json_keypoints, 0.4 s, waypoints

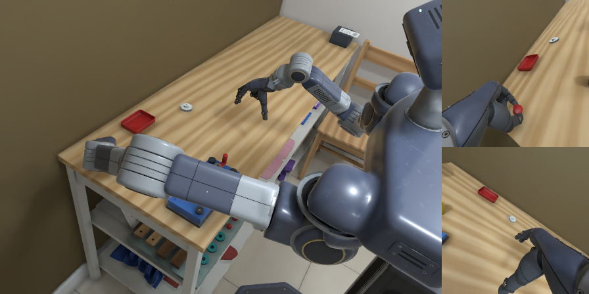R 479 -270 157, 0 0 -100, 100 -8 0, 96, tips 15 -12 123, 23 106 124, 6 106 125, -10 40 66, -21 39 60. L 686 152 48, 7 -21 -98, -81 55 -18, 7, tips 15 -33 124, 15 -65 125, 6 -45 63, -10 -42 56, -22 -41 51. Base. Camera 79 620 820, 36 -66 -66, -80 -59 15
{"right": {"points": [479.1, -269.7, 276.7, 421.5, -264.9, 156.6, 537.1, -274.5, 156.7], "thumb": [15.1, -12.3, 123.0], "index": [23.2, 105.5, 124.3], "middle": [6.1, 106.3, 125.3], "ring": [-9.9, 40.5, 65.7], "little": [-21.4, 38.8, 59.7]}, "left": {"points": [677.0, 177.0, 165.0, 674.7, 159.5, 45.6, 696.7, 144.6, 50.4], "thumb": [15.3, -32.9, 124.1], "index": [14.9, -65.1, 125.3], "middle": [6.4, -44.7, 63.1], "ring": [-10.4, -42.0, 56.2], "little": [-21.7, -40.9, 51.1]}, "base": [0.0, 0.0, 0.000]}

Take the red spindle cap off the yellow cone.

{"right": {"points": [479.4, -269.9, 276.6, 421.7, -265.2, 156.5, 537.3, -274.8, 156.7], "thumb": [14.9, -12.0, 123.1], "index": [23.1, 105.6, 124.2], "middle": [6.0, 106.3, 125.3], "ring": [-10.6, 40.2, 66.7], "little": [-20.9, 38.0, 60.0]}, "left": {"points": [667.4, 192.2, 157.1, 650.8, 148.3, 46.2, 668.8, 139.9, 48.7], "thumb": [16.4, -46.7, 120.0], "index": [17.4, -51.6, 120.7], "middle": [6.4, -44.8, 63.1], "ring": [-10.2, -41.9, 56.4], "little": [-20.8, -39.9, 52.8]}, "base": [-0.2, 0.5, 0.001]}
